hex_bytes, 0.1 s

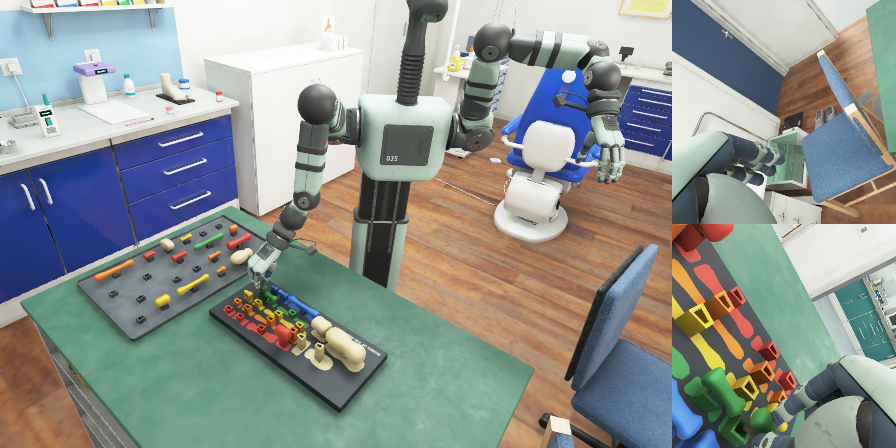R -162 731 831, -16 98 8, -64 -4 -77, 1, tips 13 29 104, 14 48 106, 5 38 53, -8 36 47. L 596 367 852, 0 100 0, -5 0 100, 81, tips 13 10 103, 18 -89 104, 3 -89 105, -11 -90 102. Base. Camera 796, 3 54 84, 100 -5 0

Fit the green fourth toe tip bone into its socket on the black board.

80B7FD81F800800800FFF800800800800800800800800800800800800800800800800800800000800800800800800800800800800800800800800800800
